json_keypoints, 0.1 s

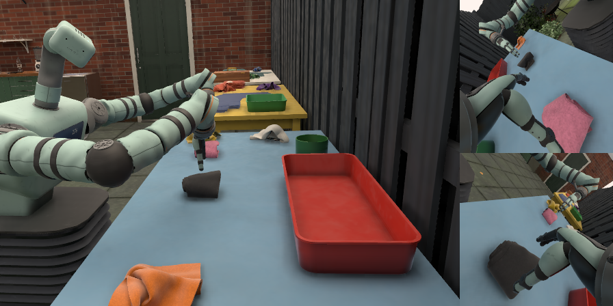R 549 -8 101, 0 2 -100, -14 99 2, 81, tips 12 -10 103, 18 89 104, 3 90 105. L 513 383 112, 0 0 -100, -10 100 0, 81, tips 13 31 89, 17 -110 90, 3 -111 91. Base. Camera 700 -1008 425, -6 96 -29, 100 5 -4
{"right": {"points": [548.7, -10.9, 221.2, 555.7, -57.7, 100.0, 541.5, 41.9, 102.4], "thumb": [12.4, -10.3, 103.2], "index": [18.0, 89.1, 104.2], "middle": [3.4, 89.8, 105.4]}, "left": {"points": [512.6, 383.7, 232.1, 507.7, 433.3, 111.9, 517.6, 333.2, 112.2], "thumb": [13.1, 31.1, 89.1], "index": [17.4, -110.4, 89.8], "middle": [3.2, -111.1, 91.0]}, "base": [0.0, 0.0, 0.000]}

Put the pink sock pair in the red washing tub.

{"right": {"points": [548.7, -11.4, 217.3, 555.6, -58.2, 96.1, 541.3, 41.3, 98.6], "thumb": [12.5, -10.5, 103.7], "index": [17.9, 89.1, 104.6], "middle": [3.4, 89.9, 105.4]}, "left": {"points": [513.8, 382.3, 227.3, 508.6, 432.5, 107.4, 517.8, 332.3, 107.2], "thumb": [13.0, 31.4, 88.9], "index": [17.4, -109.9, 90.1], "middle": [3.3, -110.4, 91.6]}}
